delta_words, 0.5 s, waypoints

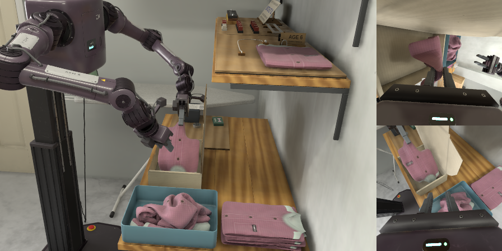R -65 541 1046, 36 77 54, 84 0 -55, 32. L -17 602 1362, -6 58 -81, -5 -81 -58, 19. Base. Camera 798, 1 41 91, 100 -2 0

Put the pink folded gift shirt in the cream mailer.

R right 0 L right 3 down 63 away 33 tipaway 17 tipright 1 close 19 B500500500
